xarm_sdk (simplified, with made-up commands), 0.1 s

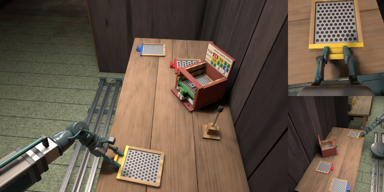R 452 423 19, 66 -6 -75, -10 -100 0, 39. Base. Camera 618 -25 868, -8 71 -70, 99 11 -1
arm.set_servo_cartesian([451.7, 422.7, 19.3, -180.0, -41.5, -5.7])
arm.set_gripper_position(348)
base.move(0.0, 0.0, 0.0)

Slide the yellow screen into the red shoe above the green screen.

arm.set_servo_cartesian([451.7, 422.6, 32.3, -180.0, -41.5, -5.7])
arm.set_gripper_position(263)
base.move(0.0, 0.2, 0.0)
